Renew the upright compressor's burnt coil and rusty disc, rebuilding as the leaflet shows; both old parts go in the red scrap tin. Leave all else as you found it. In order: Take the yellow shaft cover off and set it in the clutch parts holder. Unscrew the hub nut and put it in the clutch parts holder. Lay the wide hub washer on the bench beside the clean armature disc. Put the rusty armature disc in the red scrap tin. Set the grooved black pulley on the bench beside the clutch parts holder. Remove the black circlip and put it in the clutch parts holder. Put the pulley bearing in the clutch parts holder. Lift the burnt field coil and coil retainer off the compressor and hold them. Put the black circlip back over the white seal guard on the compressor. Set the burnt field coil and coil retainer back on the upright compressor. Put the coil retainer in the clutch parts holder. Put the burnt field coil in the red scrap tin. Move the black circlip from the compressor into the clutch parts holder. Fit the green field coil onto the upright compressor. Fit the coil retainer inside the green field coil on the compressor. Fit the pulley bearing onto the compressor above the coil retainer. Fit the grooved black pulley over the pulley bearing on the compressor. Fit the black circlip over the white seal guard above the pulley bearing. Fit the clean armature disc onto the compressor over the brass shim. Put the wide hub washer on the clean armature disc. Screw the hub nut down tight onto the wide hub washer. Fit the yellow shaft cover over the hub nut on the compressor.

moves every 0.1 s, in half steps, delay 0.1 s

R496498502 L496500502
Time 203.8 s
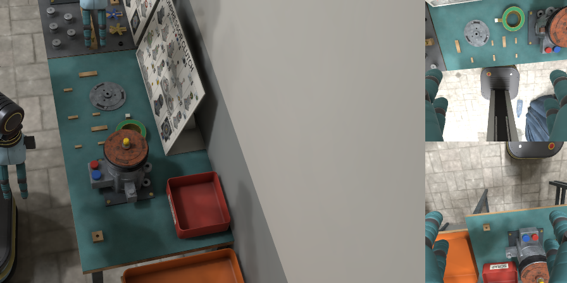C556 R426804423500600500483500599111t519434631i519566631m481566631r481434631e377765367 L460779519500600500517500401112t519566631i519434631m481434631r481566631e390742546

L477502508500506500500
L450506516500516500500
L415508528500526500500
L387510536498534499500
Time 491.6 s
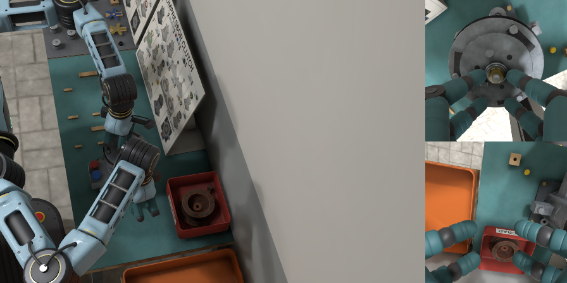C556 R497826417500600500456500590032t519476609i519524609m481524610r481476609e459783352 L481835468500600500497500400021t519519631i519482631m481482631r481518631e444782534

L504498481500358500500
L510498482500356500500
L513498485501356498500
L517500490501358498500
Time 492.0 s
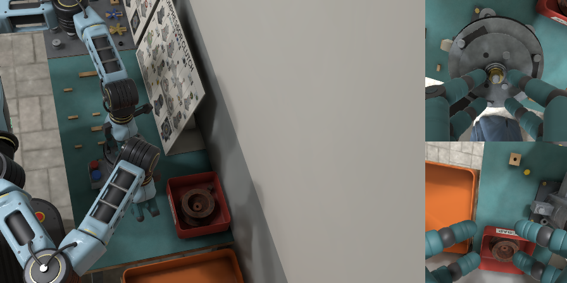C556 R497826417500600500456500590032t519476609i519524609m481524610r481476609e459783352 L483835464499600500575500434021t519519631i519482631m481482631r481518631e444781530

L518500495500358500500
L519500501500358500500
L519498504500358500500
L519498508501358498500
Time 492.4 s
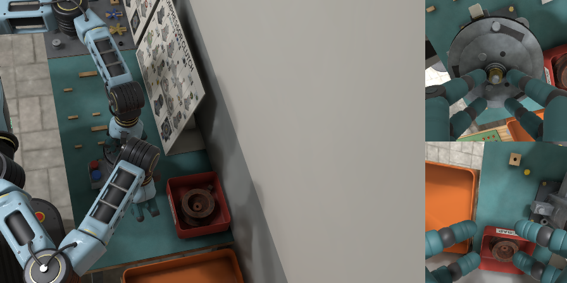C556 R497826417500600500456500590032t519476609i519524609m481524610r481476609e459783352 L486835463499600500600501503021t519519631i519482631m481482631r481518631e445780528

L516498511501358498500
L513500516501358498500
L510500521498358499500
L506500523498358499500
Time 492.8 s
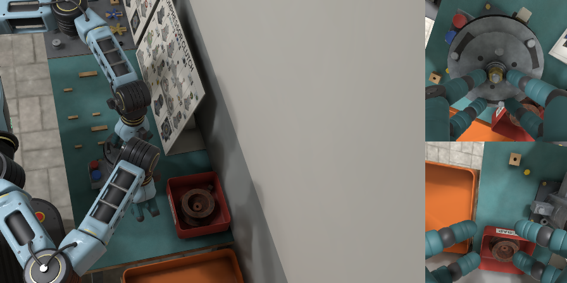C556 R497826417500600500456500590032t519476609i519524609m481524610r481476609e459783352 L490835465500600500562500578021t519519631i519482631m481482631r481518631e445778527

L501498523500366500500
L499498516500406500500
L496498509500452500500
hold
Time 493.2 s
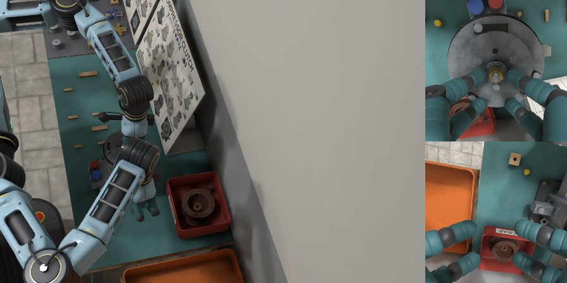C556 R497826417500600500456500590032t519476609i519524609m481524610r481476609e459783352 L491835468500600500485500599021t519519631i519482631m481482631r481518631e444777529

hold
hold
L498498503500488500500t500496500i500504500m500504500r500496500
L498498503500478500500
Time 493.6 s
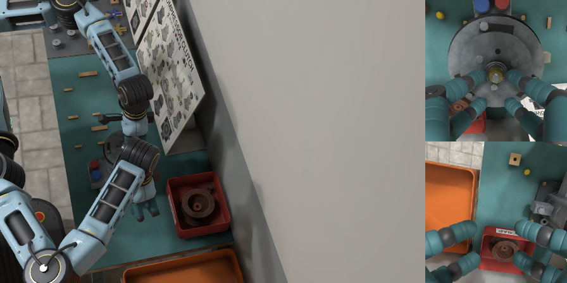C556 R497826417500600500456500590032t519476609i519524609m481524610r481476609e459783352 L490835468500600500482500598021t519518631i519482631m481482631r481518631e444776530

L498498503500480500500i500504500m500504500r500496500
L496498502t500496500i500504500m500504500r500496500
Lt500501500i500505500m500504500r500496500
L497498500500502500500i500499500m500504500r500496500
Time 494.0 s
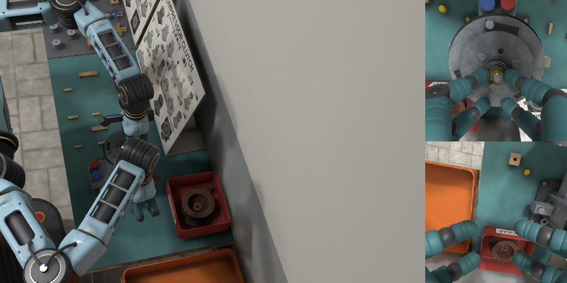C556 R497826417500600500456500590032t519476609i519524609m481524610r481476609e459783352 L490835469500600500472500596012t519514631i519486631m481486631r481513631e444776530

Li500499500m500504500r500496500
Lm500504500r500496500
L496500502500502500500m500504500r500496500
Lm500504500r500496500
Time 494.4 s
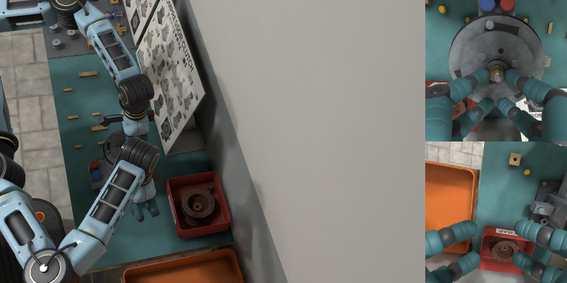C556 R497826417500600500456500590032t519476609i519524609m481524610r481476609e459783352 L491835469500600500473500596015t519516631i519485631m481491631r481509631e444776530

L497500500500506500500i500501500r500498500
L498498499500514500500t500493498i500513495m500511495r500489495
L498498496500530500500t500489496i500519492m500516491r500484491
L497498493500550500500t500493498i500511496m500510495r500490495
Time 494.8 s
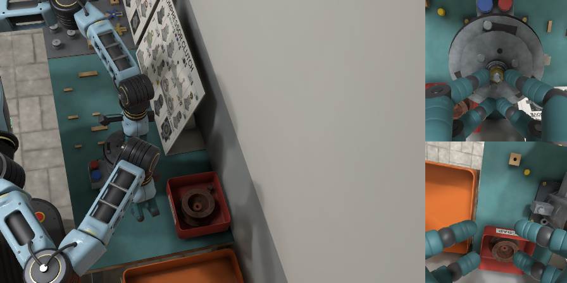C556 R497826417500600500456500590032t519476609i519524609m481524610r481476609e459783352 L491835468499600500478500598010t519514630i519488630m481494631r481506631e444776529

L495500489498582499500t500494498i500512496m500511495r500489495
L494500484498610499500t500493498i500513495m500512494r500488494
L490500483500626497500t500492497i500514494m500513493r500486493
L487500484501632498500i500516493m500515493r500485493
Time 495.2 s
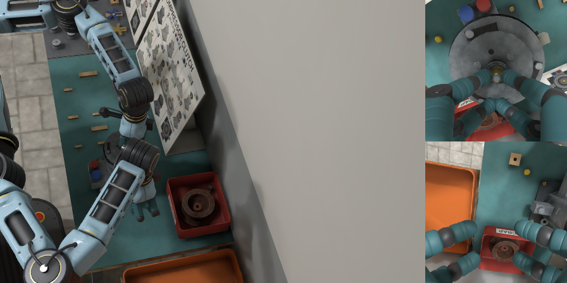C556 R497826417500600500456500590032t519476609i519524609m481524610r481476609e459783352 L490835466500600500538500592009t519513630i519488631m481494630r481506630e444778527

L483500486501634498500t500491497i500517492m500516492r500484492
L481500489500636500500t500490496i500518491m500517491r500483491
L479500492500636500500i500519491m500518490r500482490
L478500497500636500500t500489495i500521489m500519489r500481489
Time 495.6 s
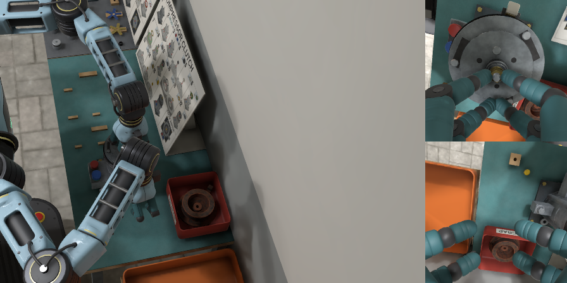C556 R497826417500600500456500590032t519476609i519524609m481524610r481476609e459783352 L488835463500600500590500544008t519513630i519488631m481494630r481505630e445779527

L477500501500634500500t500488495i500522489m500520488r500480488
L477500506500634500500t500487494i500523488m500521487r500478487
L479500510500634500500i500524487m500522486r500477486
L481500513500636500500t499486494i500526486m500523486
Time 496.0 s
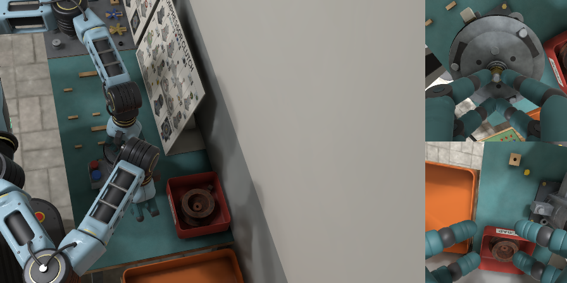C556 R497826417500600500456500590032t519476609i519524609m481524610r481476609e459783352 L484835463500600501589500455008t519512630i519488631m481495630r481505630e444780529

L483500517499636502500t499485493i500527485m500524485r500475484
L488500521499636502500i500528484m500525484
L492500521499634502500t500484492i500529483m500526483r500473482
L494500523500634500500t500483492i500530482m500527482
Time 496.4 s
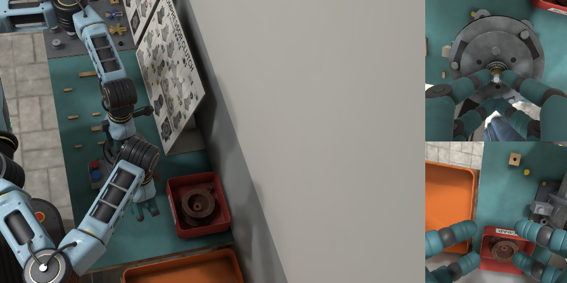C556 R497826417500600500456500590032t519476609i519524609m481524610r481476609e459783352 L481835466500600500537500407008t518512630i519489631m481495630r481505630e444781532

L500500522500634500500
L504500522500636500500
L508500520500636500500
L512500518500634500500
